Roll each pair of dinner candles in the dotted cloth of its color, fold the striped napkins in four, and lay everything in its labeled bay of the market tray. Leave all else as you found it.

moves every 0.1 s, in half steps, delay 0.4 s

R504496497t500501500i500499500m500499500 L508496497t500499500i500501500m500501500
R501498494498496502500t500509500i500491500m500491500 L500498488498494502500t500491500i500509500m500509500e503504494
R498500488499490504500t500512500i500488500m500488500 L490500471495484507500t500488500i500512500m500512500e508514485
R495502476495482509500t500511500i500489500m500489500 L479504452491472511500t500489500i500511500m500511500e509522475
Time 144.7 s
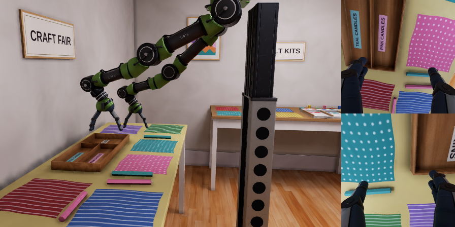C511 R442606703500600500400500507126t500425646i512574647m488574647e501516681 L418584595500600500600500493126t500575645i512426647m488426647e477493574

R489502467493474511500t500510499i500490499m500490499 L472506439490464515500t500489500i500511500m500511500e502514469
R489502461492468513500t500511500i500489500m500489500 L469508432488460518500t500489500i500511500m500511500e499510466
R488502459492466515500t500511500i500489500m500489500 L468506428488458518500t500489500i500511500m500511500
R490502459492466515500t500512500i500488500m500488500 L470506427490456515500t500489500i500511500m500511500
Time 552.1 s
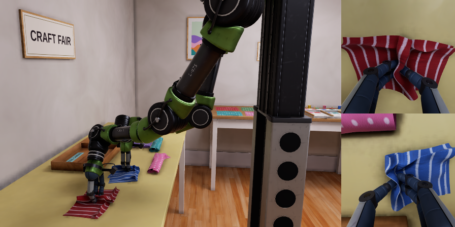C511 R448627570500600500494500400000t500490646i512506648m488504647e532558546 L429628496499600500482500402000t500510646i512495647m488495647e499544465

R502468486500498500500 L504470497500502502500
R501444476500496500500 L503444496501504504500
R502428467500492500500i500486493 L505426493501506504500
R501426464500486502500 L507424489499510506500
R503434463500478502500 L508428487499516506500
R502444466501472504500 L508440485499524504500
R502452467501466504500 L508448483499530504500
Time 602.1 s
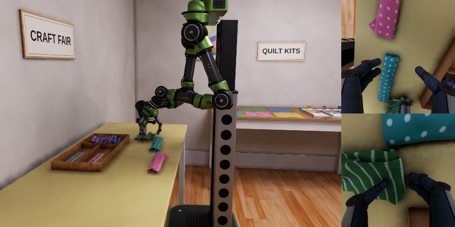C511 R453628710497600507494507400041t500471645i512530646m488529646e526558734 L470601645500600500400500493073t500546646i512456646m488456646e569550617

R503502512t500504500i500496500m500496500
R503502512t500504500i500496500m500496500
R503502512t500504500i500496500m500496500
R501502512t500504500i500496500m500496500
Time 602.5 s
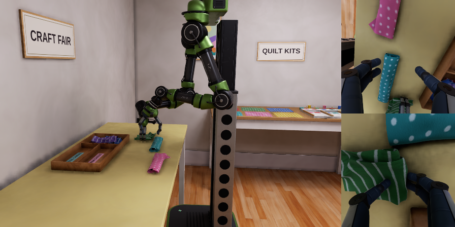C511 R454628712497600508494507400032t500476645i512527646m488524646e526558735 L470601645500600500400500493073t500546646i512456646m488456646e569550617

R501500510t500504500i500496500m500496500
R501500510t500504500m500496500
R503500510t500504500i500496500m500496500
R503500510t500504500m500496500
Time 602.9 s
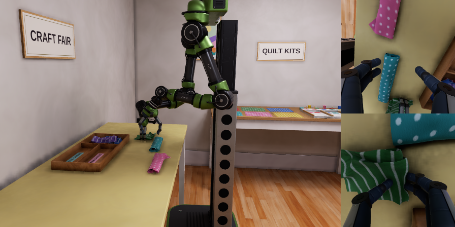C511 R454628713497600508494507400024t500481645i512524646m488520646e527558735 L470601645500600500400500493073t500546646i512456646m488456646e569550617

R503500510t500504500i500496500m500496500
Rt500504500m500496500
Rt500504500i500496500m500495500
Rt500504500m500495500
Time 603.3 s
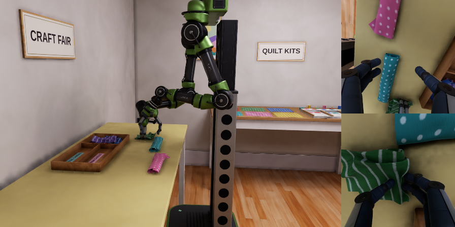C511 R454628715497600508494508400015t500485645i512520646m488515646e527559736 L470601645500600500400500493073t500546646i512456646m488456646e569550617

Rt500505500i500496500m500495500
Rt500505500i500496501m500495500
Rt500505500m500494500
Rt500505500i500495500m500493499
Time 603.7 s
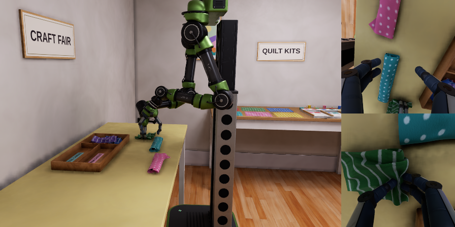C511 R454628716497600508494508401007t500490645i512517646m488511647e528559736 L470601645500600500400500493073t500546646i512456646m488456646e569550617

Rt500505500i500494500m500493499
Ri500494500m500492499
Rt500501499i500494499m500496498
Ri500492499
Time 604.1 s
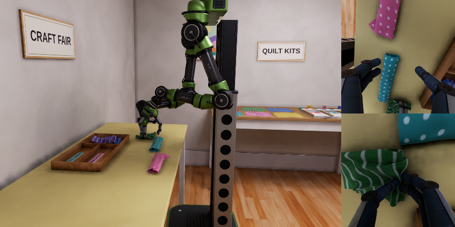C511 R454628716497600508494508401000t500494646i512513647m488508648e528559736 L470601645500600500400500493073t500546646i512456646m488456646e569550617

R500500502i500492499m500497498
R501488506498500502500i500492499
R499472512496498502500i500494499
R498450518493496505500t500509496i500493496m500492497
R497432523491494505500t500515493i500489494m500488495
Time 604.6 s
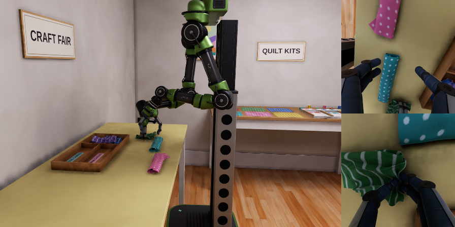C511 R454628716497600508494508401000t500494647i512509648m488507648e528559736 L470601645500600500400500493073t500546646i512456646m488456646e569550617

R497422527491492507500t500519490i500486492m500485493
R497420529491490507500
R495420527493488507500
R491420525493486507500
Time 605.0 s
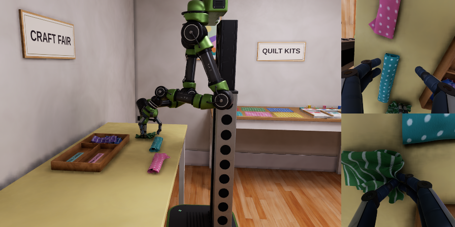C511 R453623718495600505495505400000t500493646i512506648m488506647e532559739 L470601645500600500400500493073t500546646i512456646m488456646e569550617

R486422520497478506500
R484424514498470504500
R479426509502464502500
R476426505502462502500
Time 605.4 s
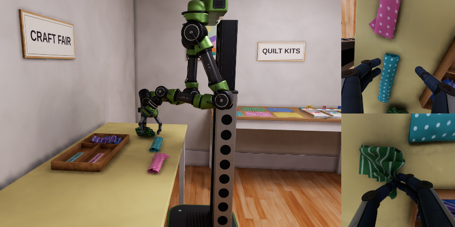C511 R452609722491600499501499400000t500494646i512506647m488506647e536559741 L470601645500600500400500493073t500546646i512456646m488456646e569550617

R472430499502462502500
R469436496502460502500
R462446486504460502500
R453456479504460502500
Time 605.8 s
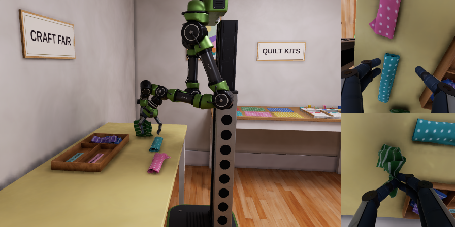C511 R450597725489599497516498401000t500494646i512506647m488506647e537559741 L470601645500600500400500493073t500546646i512456646m488456646e569550617

R444466470504462502500
R437474463504462502500
R433482460506460499500
R432484456506460499500
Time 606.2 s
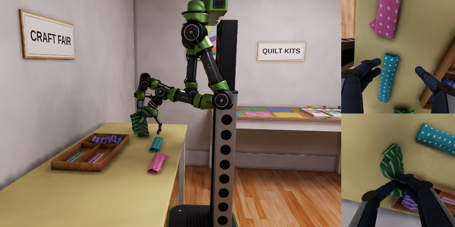C511 R444586724490599496539500408000t500494646i512506647m488506647e533559740 L470601645500600500400500493073t500546646i512456646m488456646e569550617

R430486456506460499500
R430486456504462500500
R431486458504462500500
R433486458504462502500
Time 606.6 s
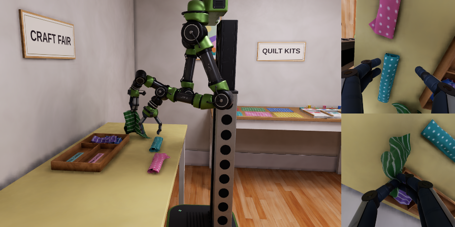C511 R434581718491599496560503420000t500495646i512506647m488506647e524558736 L470601645500600500400500493073t500546646i512456646m488456646e569550617

R433486458504460502500
R430488456504462502500
R429492458504466502500
R429494458502472502500
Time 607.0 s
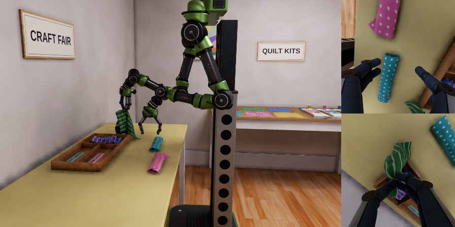C511 R421579710493600498577504436000t500495646i512506647m488506647e513556731 L470601645500600500400500493073t500546646i512456646m488456646e569550617

R431498458502476500500
R431498458502476500500
R431500458502476502500
R429498460502476502500
